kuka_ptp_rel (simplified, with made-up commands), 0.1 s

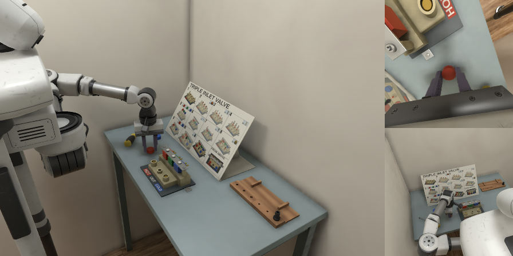R joints -94 107 90 129 77 80 74, 569 177 29, 0 0 -100, -95 30 0, 31. Torso joints 546. Base. Camera 208 -750 646, 46 76 -47, 86 -51 1

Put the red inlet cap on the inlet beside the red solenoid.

PTP_REL {A1 -0.50, A2 0.43, A3 -2.08, A4 2.36, A5 -1.22, A6 0.65, A7 -8.42}
GRIP(25.5)
SET_torso({t1 -1.8})
